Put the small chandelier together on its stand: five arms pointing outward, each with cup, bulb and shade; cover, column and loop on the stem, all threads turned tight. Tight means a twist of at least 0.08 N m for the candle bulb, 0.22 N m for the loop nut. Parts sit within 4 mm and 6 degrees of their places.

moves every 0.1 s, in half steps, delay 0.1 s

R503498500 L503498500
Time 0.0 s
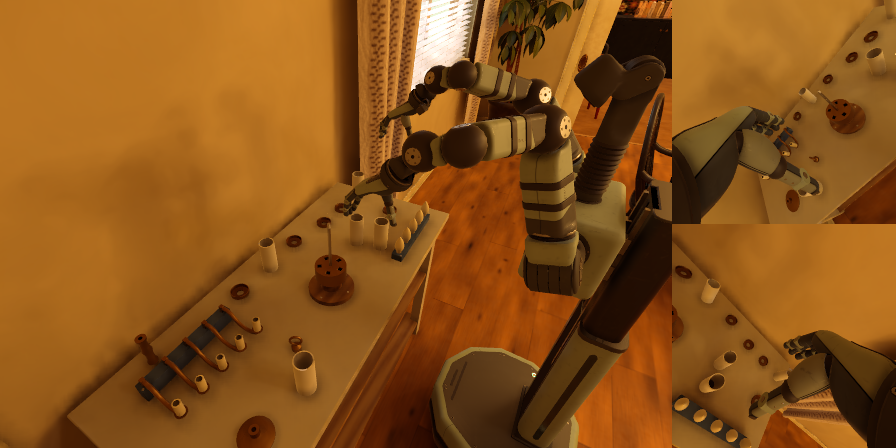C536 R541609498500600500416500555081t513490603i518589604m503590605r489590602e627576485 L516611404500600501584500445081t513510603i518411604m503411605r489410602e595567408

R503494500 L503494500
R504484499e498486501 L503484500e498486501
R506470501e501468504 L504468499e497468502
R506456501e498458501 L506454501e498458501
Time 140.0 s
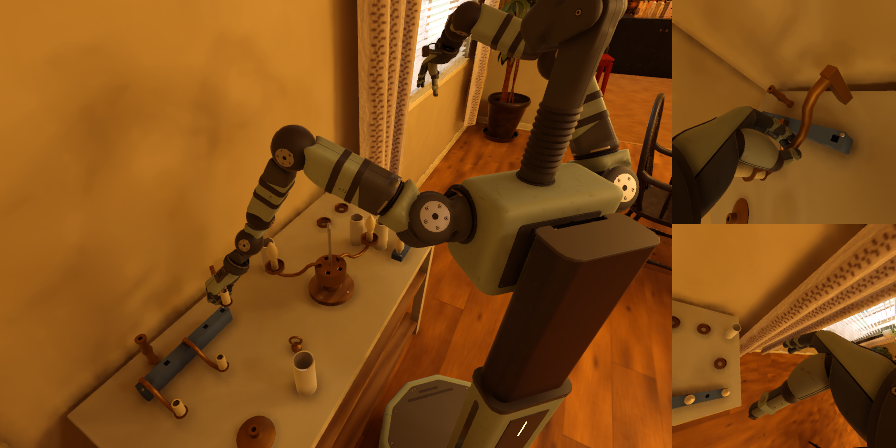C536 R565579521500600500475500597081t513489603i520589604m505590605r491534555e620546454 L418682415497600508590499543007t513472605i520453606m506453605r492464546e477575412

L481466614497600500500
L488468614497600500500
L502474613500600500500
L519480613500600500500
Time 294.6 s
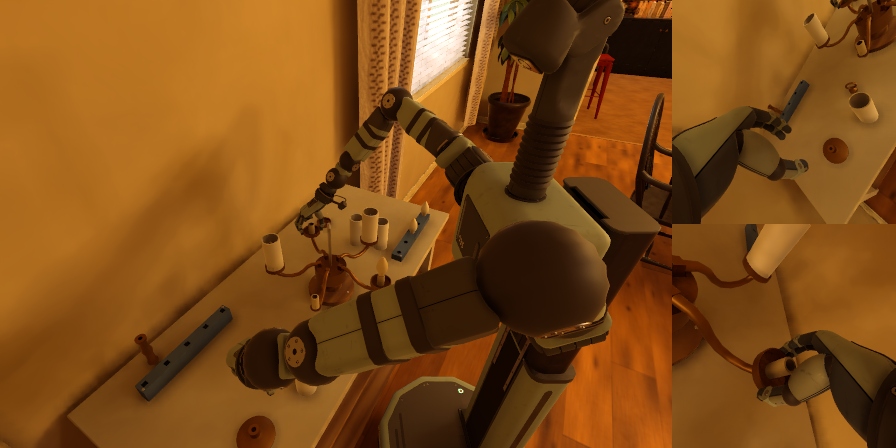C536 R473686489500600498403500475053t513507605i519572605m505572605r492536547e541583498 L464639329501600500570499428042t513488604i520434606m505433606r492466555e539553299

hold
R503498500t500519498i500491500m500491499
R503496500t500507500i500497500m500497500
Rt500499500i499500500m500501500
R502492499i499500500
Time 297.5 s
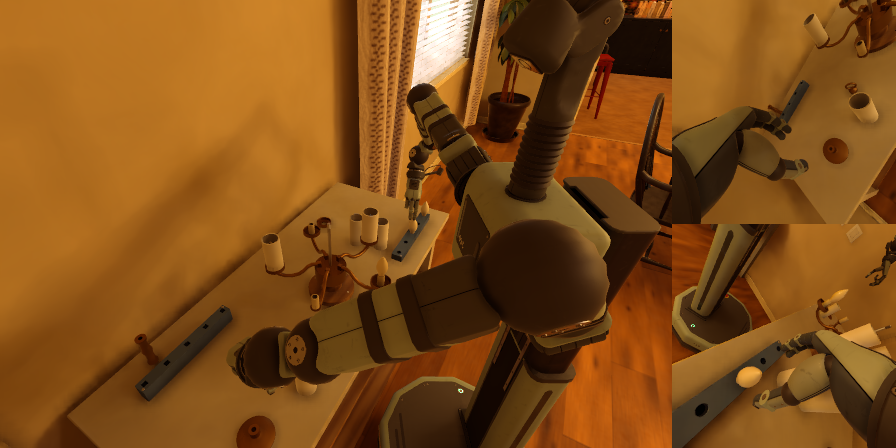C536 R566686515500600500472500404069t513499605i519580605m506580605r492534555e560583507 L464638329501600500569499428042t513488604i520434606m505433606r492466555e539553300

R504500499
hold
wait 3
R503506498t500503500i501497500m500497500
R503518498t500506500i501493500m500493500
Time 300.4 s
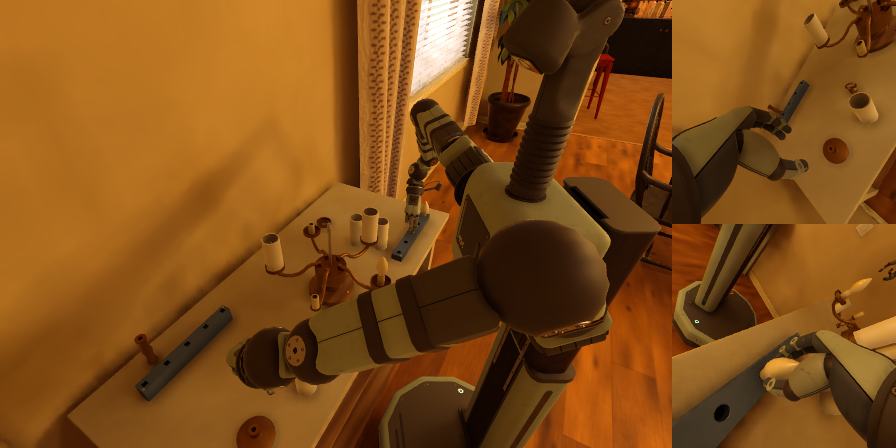C536 R567702515500600500473500404025t513520604i520558605m505559605r492534553e565595511 L464638329501600500569499428042t513488604i520434606m505433606r492466555e539553300

R500450497t501514496r500500498
R492432496500496500500
R480418493500492500500r500500498e470434473
R460410487500486500500
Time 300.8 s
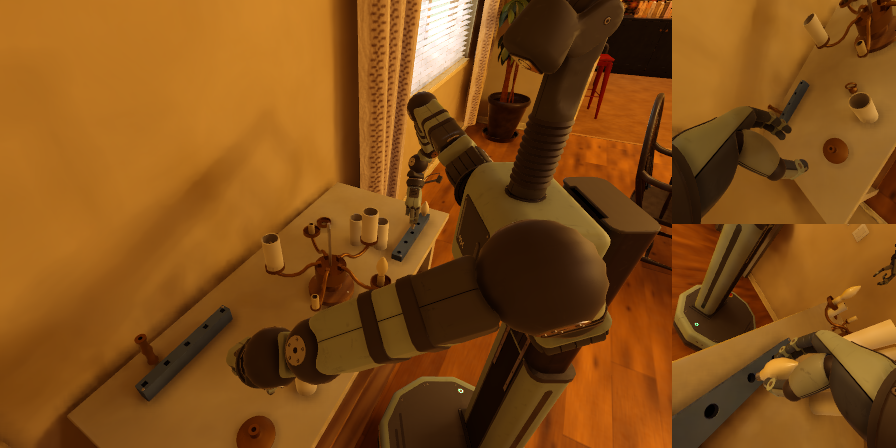C536 R566692515500600500474500403025t513520604i520558605m506558605r492534550e561588509 L464638329501600500569499428042t513488604i520434606m505433606r492466555e539553300

R444410482500478500500
R430412477500472500500r500501498
R418414477500468500500
R408420474498466501500
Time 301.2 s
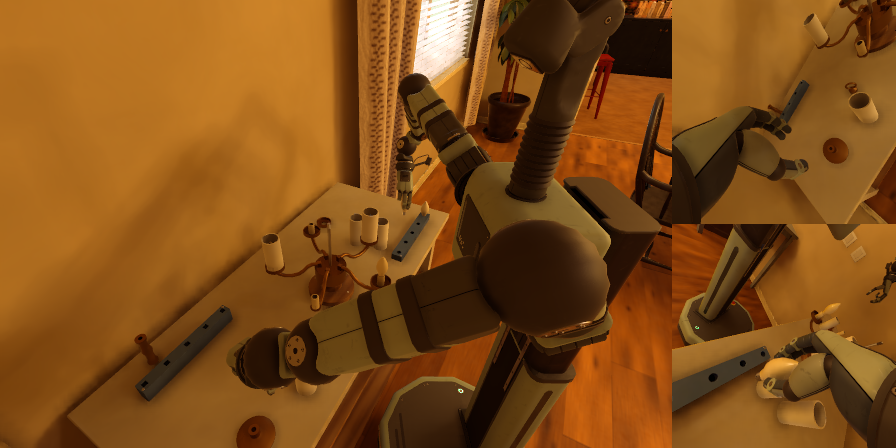C536 R555673512500600501489501401025t513520604i520558605m506558605r492534548e551573499 L464638329501600500570499428042t513488604i520434606m505433606r492466555e539553300

R407430472498466501500
R401442471500464500500r500501500
R394456469500464500500
R389474468500466500500
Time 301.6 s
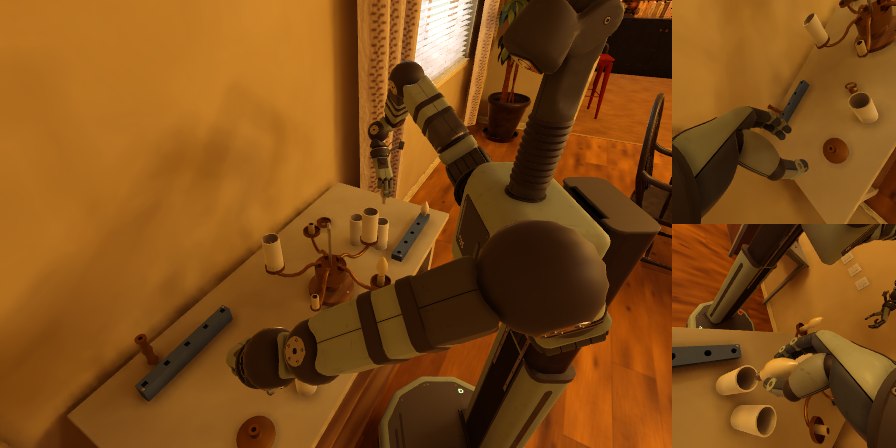C536 R534658506500600501515501401025t513520604i520558605m506558605r492535547e544564489 L464638329501600500569499428042t513488604i520434606m505433606r492466555e539553300

R385490466498466501500
R383504467500466503500
R383512467500466503500
R384518465500466500500
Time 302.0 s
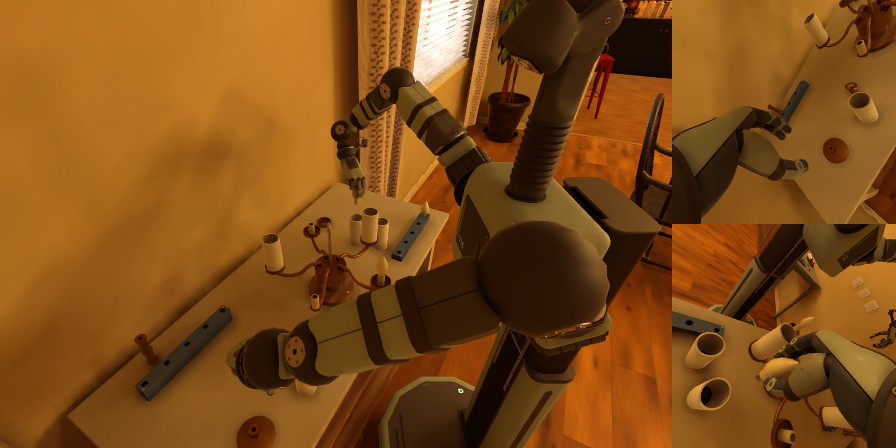C536 R509655499500600501540500408025t513520604i520558605m506558605r492536547e537568487 L464638329501600500570499428042t513488604i520434606m505433606r492466555e539553300

R385522466501466502500
R394524469500468503500
R408522474500472503500
R434514479500480503500
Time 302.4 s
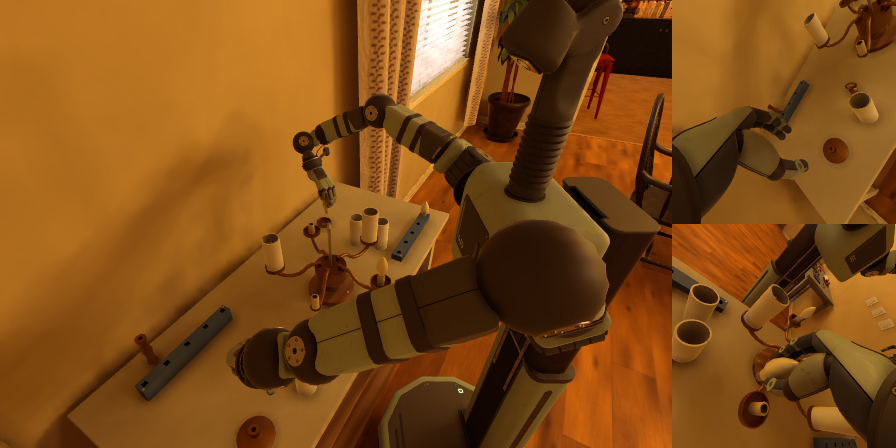C536 R485660492501600501561500421025t513520604i520558605m506558605r492536547e527586487 L464638329501600500570499428042t513488604i520434606m505433606r492466555e539553299

R459508486500488503500
R480502490500494503500
R492500493501496502500
R498500497
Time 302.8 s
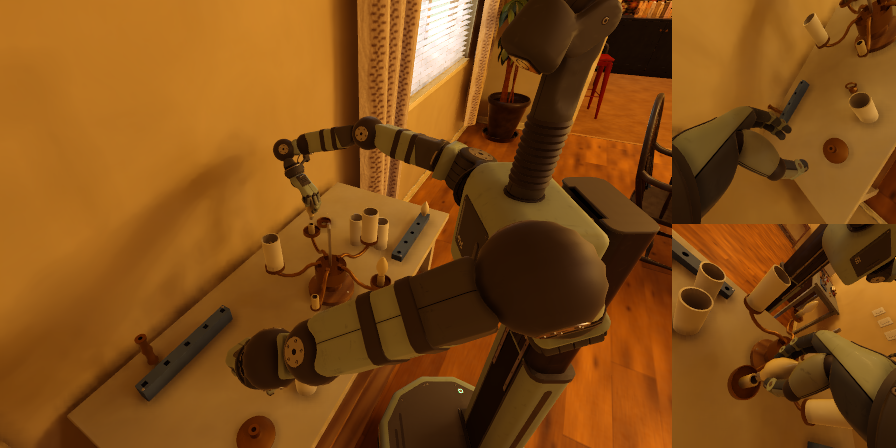C536 R474663489500600500569500428025t513520604i520558605m506558605r492536547e521598483 L464639329501600500569499428042t513488604i520434606m505433606r492466555e539553299

R500500497
hold
hold
hold
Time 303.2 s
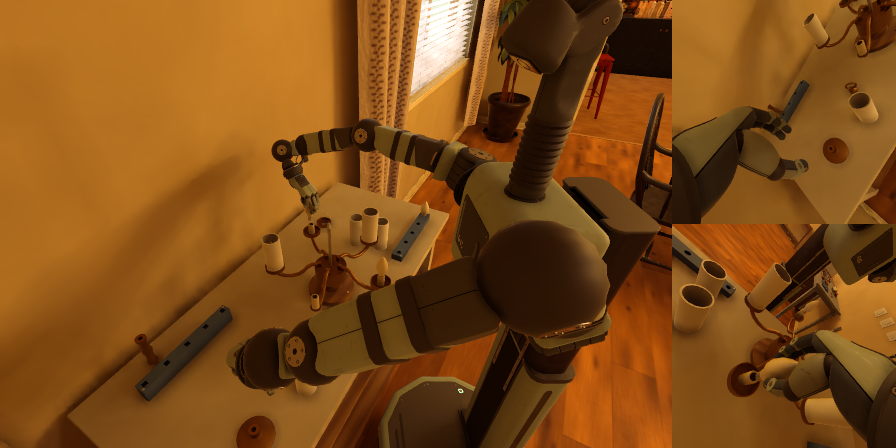C536 R473664489500600501570501429025t513520604i520558605m506558605r492536547e520599483 L464639329501600500570499428042t513488604i520434606m505433606r492466555e539553299

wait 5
R506500498499500498500
R506502498
R505506496498500497500
R505508496498500497500
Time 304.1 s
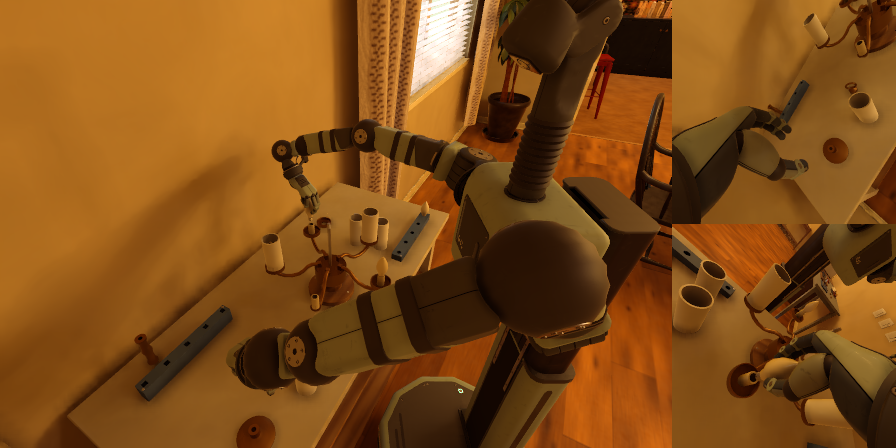C536 R473664489500600500570500429025t513520604i520558605m506558605r492536547e520599483 L464638329501600500569499428042t513488604i520434606m505433606r492466555e539553299

R505510496496500498500
R506508498
R506508498
R503508498
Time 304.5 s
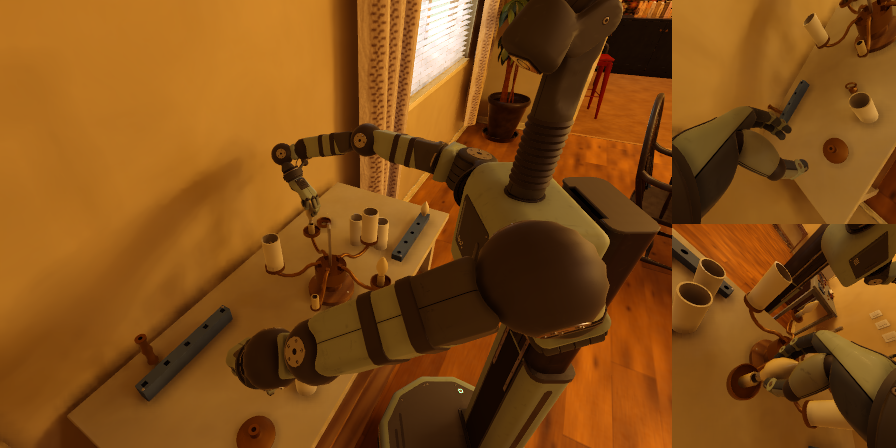C536 R474666489502600498570497429025t513520604i520558605m506558605r492536547e520602483 L464639329501600500569499428042t513488604i520434606m505433606r492466555e539553299

R503510498
R503510498
R503510498
R504508499t500513497i500493498m499492497
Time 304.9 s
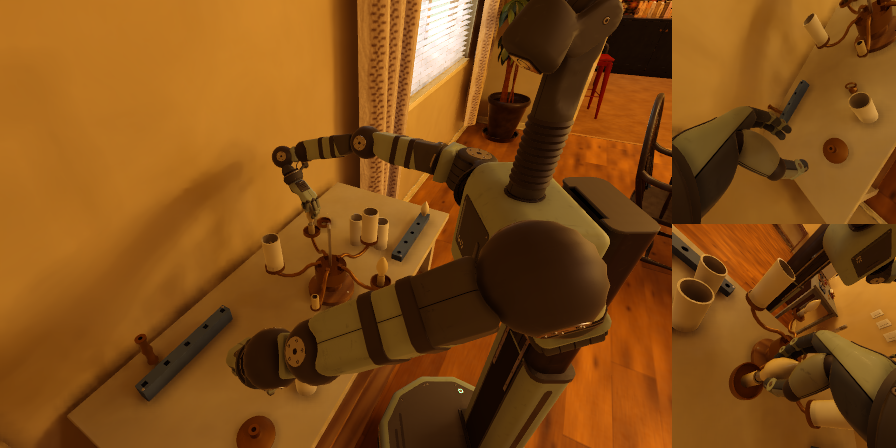C536 R474669489502600498570497429025t513520604i520557605m506558605r492536547e519604482 L464638329501600500569499428042t513488604i520434606m505433606r492466555e539553299

R506508498
R506508498
R505496496
hold
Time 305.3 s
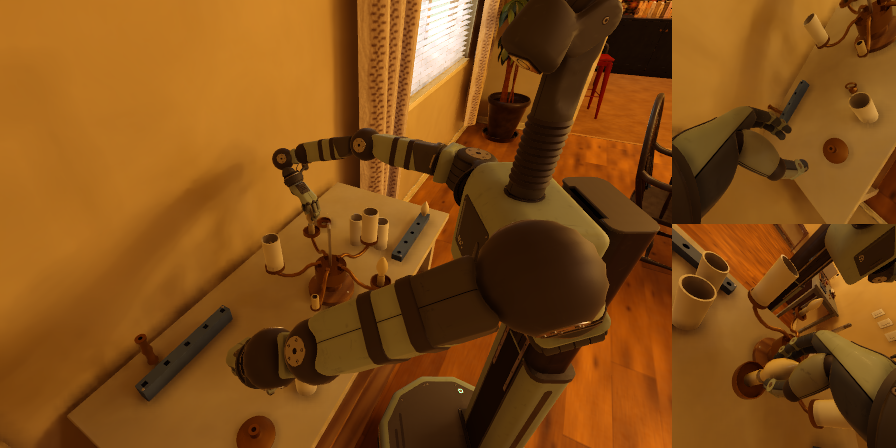C536 R474670489502600498570497429025t513519604i520556605m505557605r492536547e519605482 L464638329501600500569499428042t513488604i520434606m505433606r492466555e539553299

hold
hold
hold
hold
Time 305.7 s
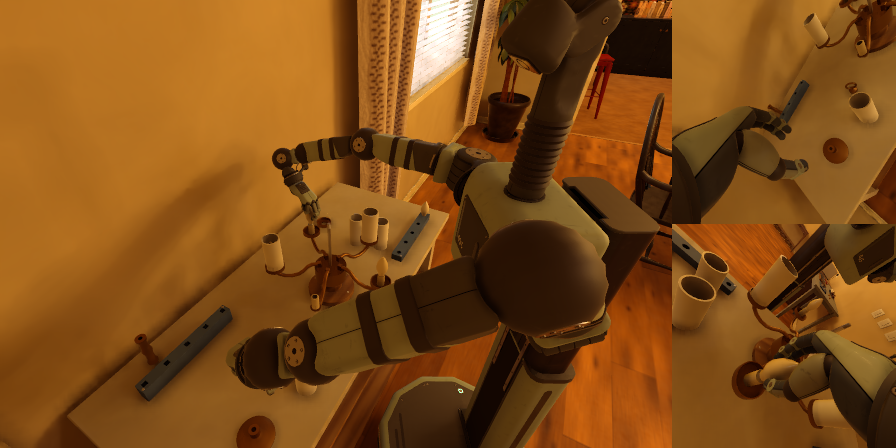C536 R473670489502600498570497429025t512519604i520556605m505557605r492536547e519605482 L464639329501600500569499428042t513488604i520434606m505433606r492466555e539553299

R505498496502546499500t501515497
R505498496502592499500t501518495i499493498m500492497
R506498498500612500500t502519495m500491497
R506498498500614500500t502521494i498491498m500490497
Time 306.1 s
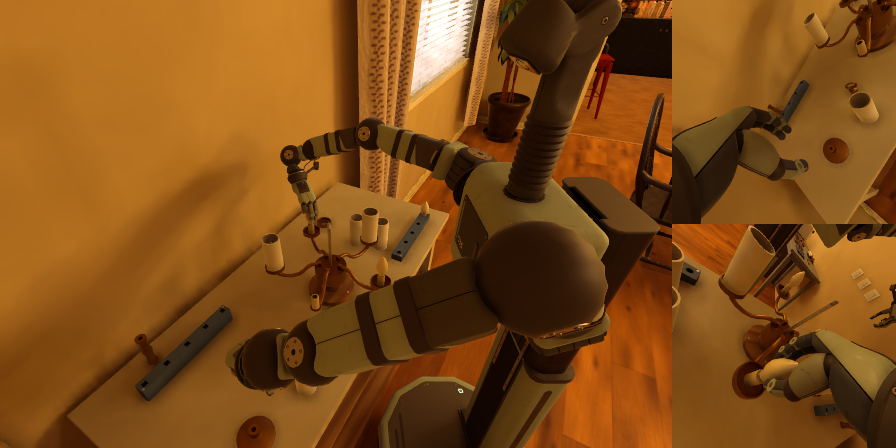C536 R473670489502600498534497406025t512520604i521556605m505557605r492536547e523600487 L464639329501600500569499428042t513488604i520434606m505433606r492466555e539553299

R505498496500616500500
R504498495500614500500
R502498496500612500500e566438525
R502498496502614499500
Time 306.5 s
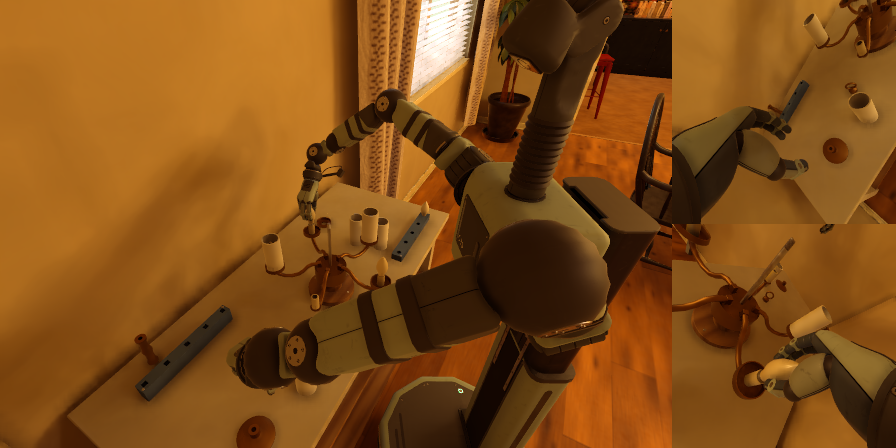C536 R474670489500600497452498412025t512520604i520556605m505558605r492536547e536583495 L464638329501600500570499428042t513488604i520434606m505433606r492466555e539553299

R502500496502614499500
R502500496502614499500
R502500496502612499500
R502498496502612499500t504520494
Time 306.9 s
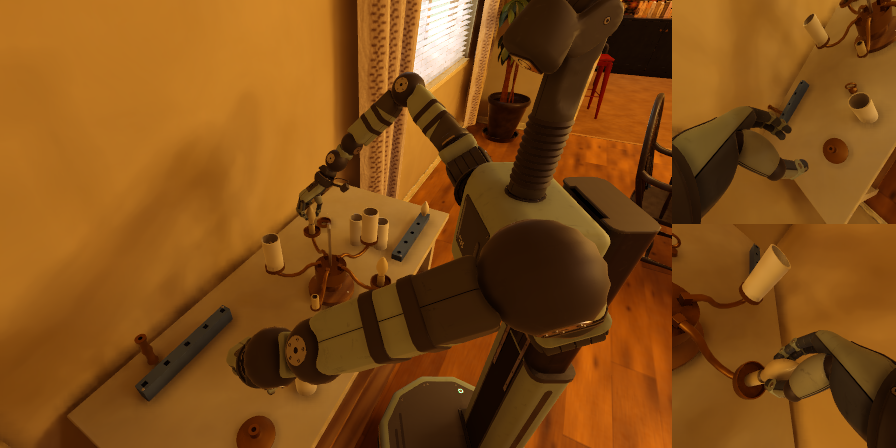C536 R474670489499600498401499487024t511520604i520556605m505558605r492536547e548571497 L465638329501600500569499428042t513488604i520434606m505433606r492466555e539553299

R500500497502606499500e454476455
R500500497502602499500
R500500497502600499500
R499500496503600498500
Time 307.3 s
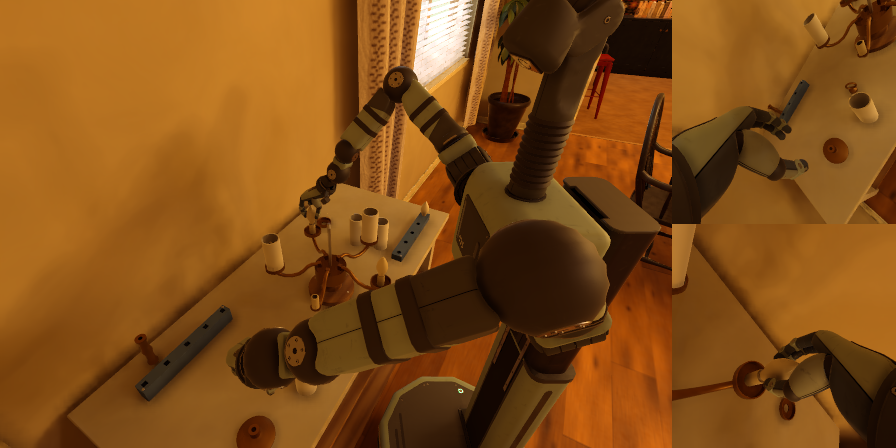C536 R474670489499600500414499552025t512520604i520556605m505558605r492536547e540567489 L464638329501600500570499428042t513488604i520434606m505433606r492466555e539553300

R498500497503602498500
R498500497502608499500
R499500498503612500500
R500500500503616500500
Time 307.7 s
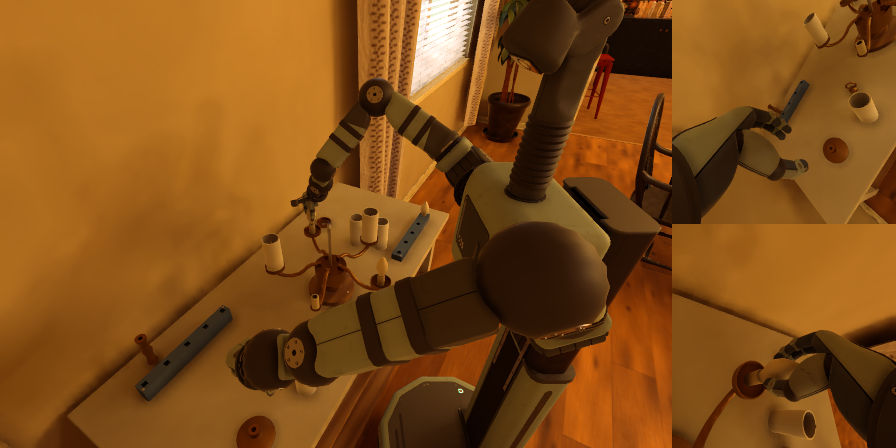C536 R473670489500600502474499597025t512520604i520556605m505558605r492536547e524569471 L464639329501600500569499428042t513488604i520434606m505433606r492466555e539553300

R503500500502612499500e442570429
R503502500500606500500e450570420
R503500500500600500500e456580418
R503498500500592500500
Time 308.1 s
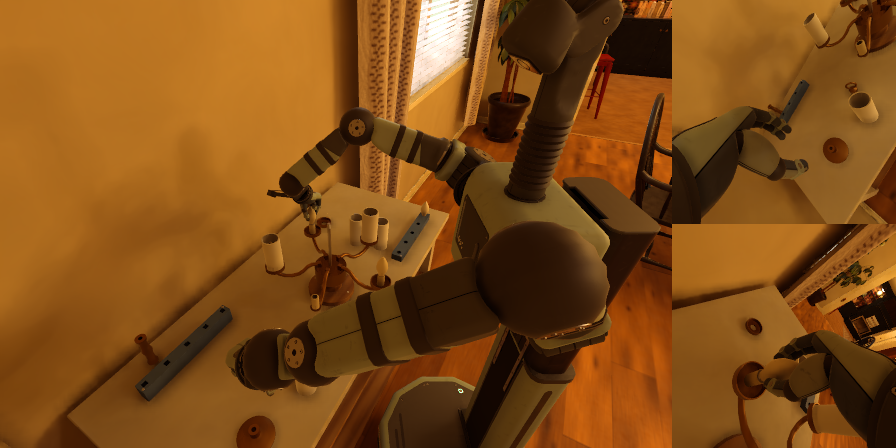C536 R473670489502600502551498586025t512520604i520556605m505557605r492536547e512582456 L464639329501600500569499428042t513488604i520434606m505433606r492466555e539553299

R502500499500584500500e473604450
R502502499500586503500e484590479
R506500498500596500500
R507498500499604498500e510574557
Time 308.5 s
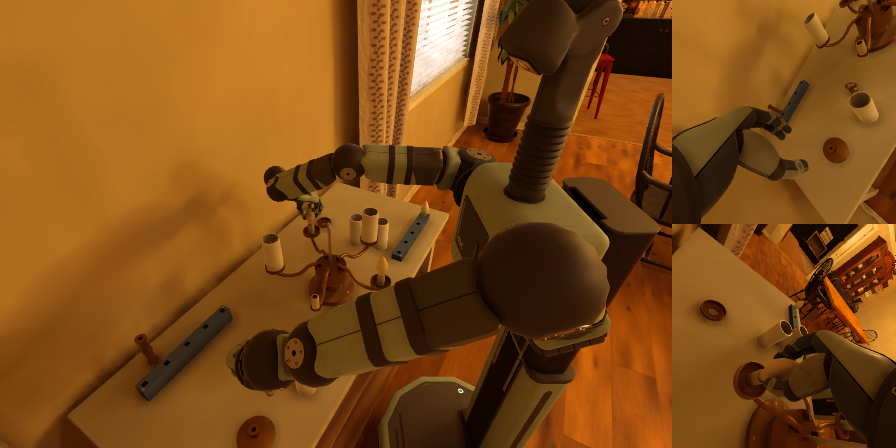C536 R473671489501600501593498536025t513520604i520556605m505558605r492536547e506601447 L464639329501600500569499428042t513488604i520434606m505433606r492466555e539553299

R507498500499598498500e514544572
R508498501499578498500e513522565
R507498500500542500500
hold
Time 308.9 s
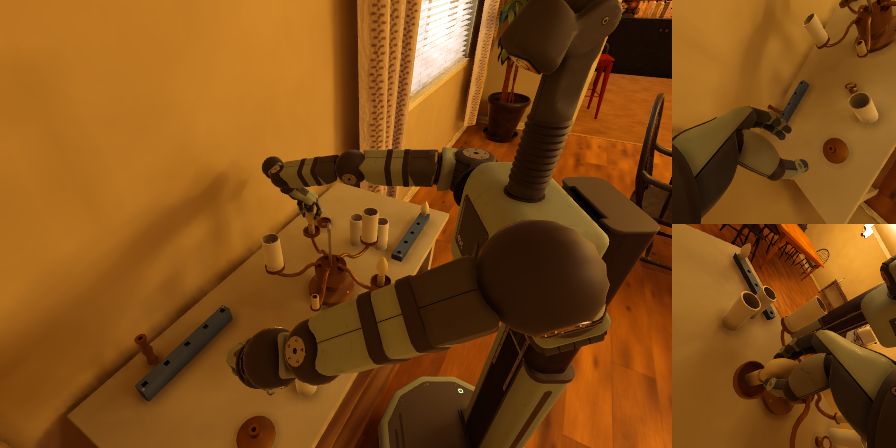C536 R473671489503600499597497475025t513520604i520556605m505558605r492536547e508611458 L464638329501600500570499428042t513488604i520434606m505433606r492466555e539553299

hold
hold
R506496498t501512498i499494499m500493498
Rt500502500i500499500m500499500
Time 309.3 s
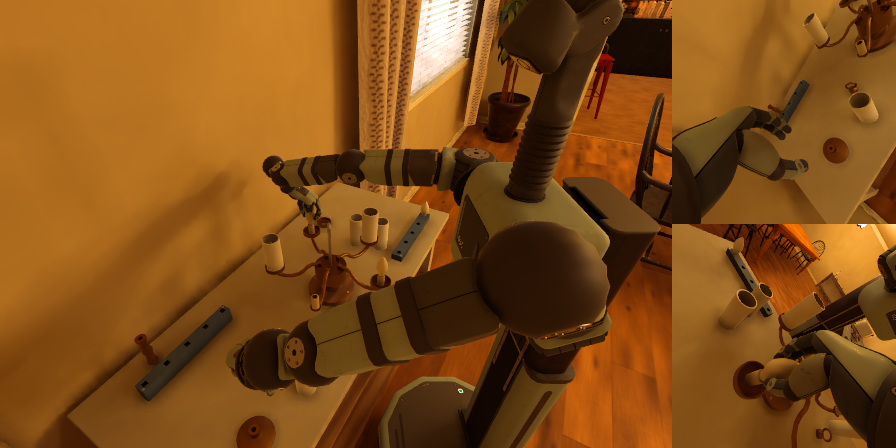C536 R473671489503600500596497473025t513520604i520556605m505558605r492536547e509611460 L464639329501600500570499428042t513488604i520434606m505433606r492466555e539553299

R504494499t500499500i500501500m500501500e498496504
R504494499500494500500
R505496496498456501500i500501500m500501500
R505498496498412501500t500500499i500501500
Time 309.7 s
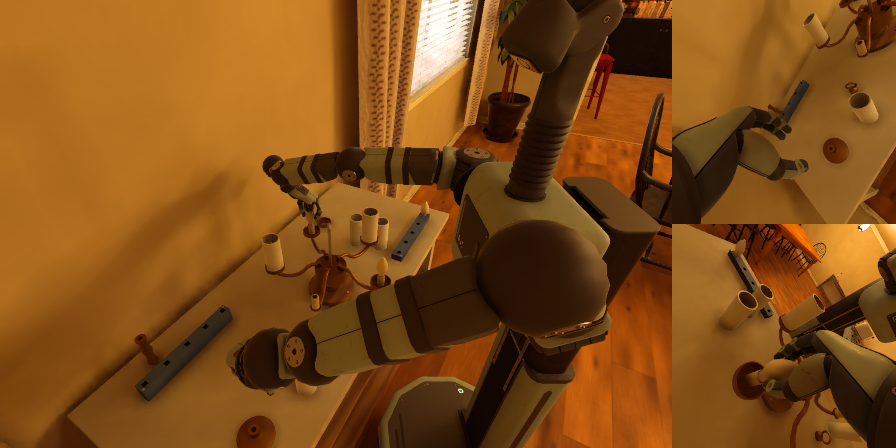C536 R473670489503600499598497478029t513518605i520558606m505559606r492536547e509609459 L464638329501600500569499428042t513488604i520434606m505433606r492466555e539552299

R505496496501392502500t500497500i500504500m500504500
R505494496501388502500t499494500i500507500m500506500r500499503
R506494498500386500500t499495500r500499504
R506496501500386500500t499498500r500499505
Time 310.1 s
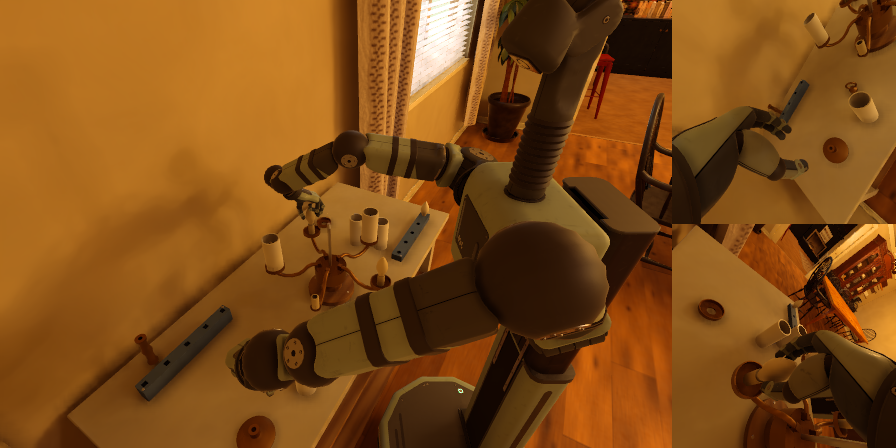C536 R473670488502600501585498553037t513514605i520563606m505564606r492535549e507592447 L464639328501600500570499428042t513488604i520434606m505433606r492466555e539552299

R503498500498388501500r500499505e528418467
R501500502498390501500t500501500
R503500500498388501500
R503498500498388501500r500500501
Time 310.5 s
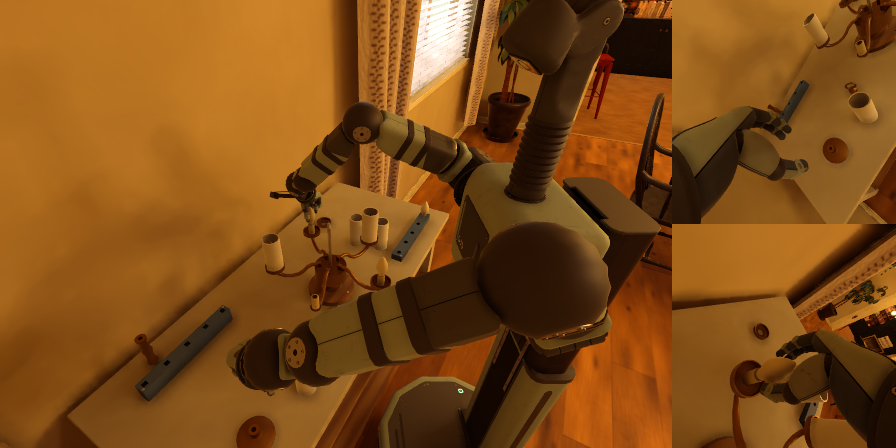C536 R474670489501600501518499598040t512513604i520565606m505565606r492534554e513574440 L464639329501600500569499428042t513488604i520434606m505433606r492466555e539553299

R503498500498388501500
R501500502498388501500
R501500502498392501500
R501500502498394501500
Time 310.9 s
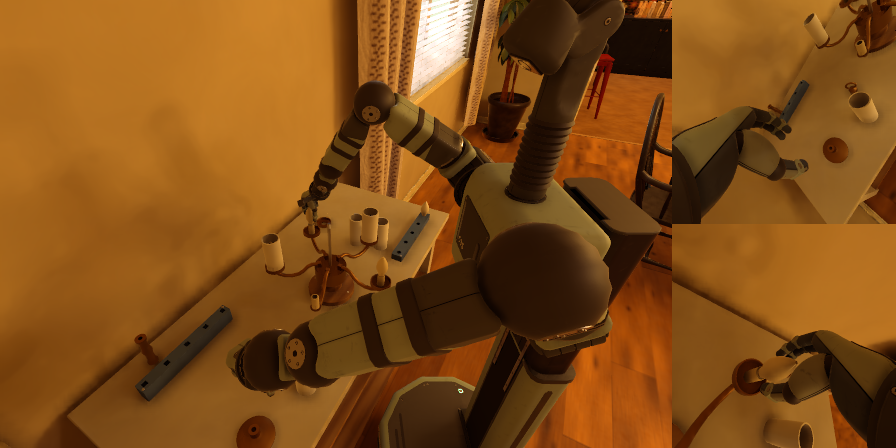C536 R474670488501600500441500580040t513513604i520565606m505565606r492534555e519564443 L465639329501600500569499428042t513488604i520434606m505433606r492466555e539553299

R501500502498394501500
R502498503498394501500
R500498503498390501500
R500498503498388501500
